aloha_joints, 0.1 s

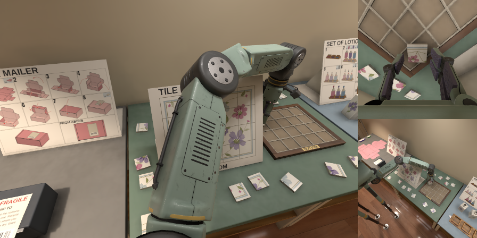R joints 21 115 118 59 53 82 63, 667 -479 61, 0 0 -100, -72 69 0, 58. Torso joints 599. Base. Camera 237 -19 514, 72 -17 -68, -23 -97 0
[0.371, 2.015, 2.061, 1.028, 0.933, 1.431, 1.100, 0.48, 0.599, 0.000, 0.000, 0.000]

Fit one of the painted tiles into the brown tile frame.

[0.372, 2.014, 2.063, 1.028, 0.933, 1.430, 1.098, 0.48, 0.598, 0.000, 0.000, 0.000]
